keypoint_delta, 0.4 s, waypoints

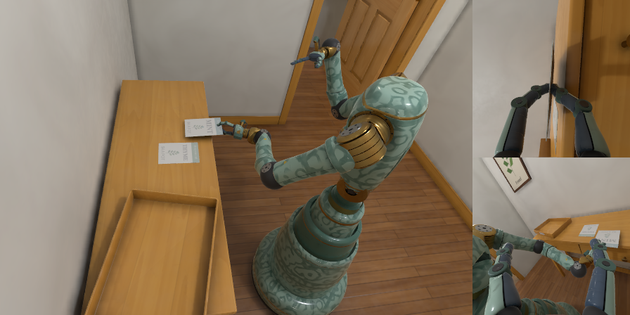R 297 493 934, -67 7 -74, -67 36 65, 83, tips 0 -50 96, 0 49 97. L 26 758 878, -96 0 26, 0 100 0, 0, tips 0 3 96, 0 -4 96. Camera 779, 9 72 69, 99 -12 0

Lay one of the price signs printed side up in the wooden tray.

R500500500500500500500500500 L501440493500504500499504500t500488493i500519489
